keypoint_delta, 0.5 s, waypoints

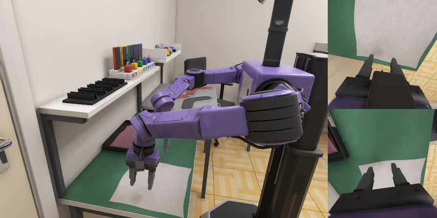R -15 461 746, -6 100 2, 98 7 -21, 50. L -65 463 537, -7 100 2, 97 7 -21, 50. Base. Camera 1254, 1 35 94, 100 -2 0

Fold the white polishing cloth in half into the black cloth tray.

R510545475516506496516496496 L509543478515495495515505495 B500500500
